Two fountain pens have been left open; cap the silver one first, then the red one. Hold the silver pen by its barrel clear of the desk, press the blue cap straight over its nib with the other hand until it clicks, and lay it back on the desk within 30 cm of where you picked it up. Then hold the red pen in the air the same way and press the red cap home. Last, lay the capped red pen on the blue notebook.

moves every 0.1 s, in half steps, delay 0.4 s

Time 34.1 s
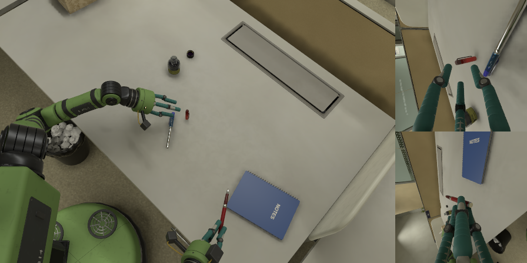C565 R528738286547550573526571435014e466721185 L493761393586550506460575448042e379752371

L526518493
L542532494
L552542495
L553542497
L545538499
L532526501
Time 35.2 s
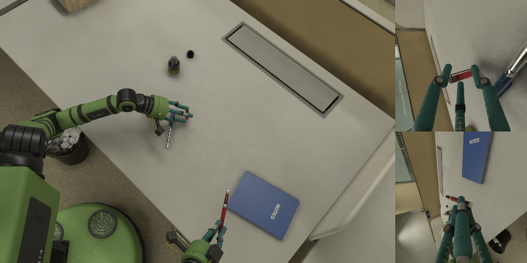C565 R528738286547550573526571435014e466721185 L504771392586550506460575448042e389756371

L499500498500500500460
L499500498500500500460
L500500500
hold
hold
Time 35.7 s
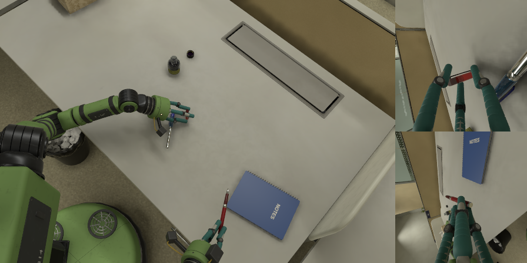C565 R528738286547550573526571435014e466721185 L505771392586550506460575448026e389756371

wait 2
L500490500
L502480499497500499500
L505464493494500501500
L511454483487498505500
L522448465476494510500
L532446449466492516500
L543454432453490523500
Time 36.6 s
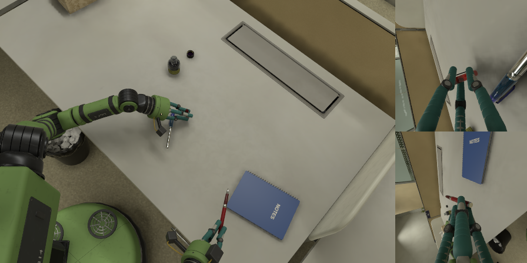C565 R528738286547550573526571435014e466721185 L505769392586550505460575447021e390756372

L549460422446490526500e607494509
L552466415440488528500
L555466412438488528500
L554468410438488528500
L555466412438488528500
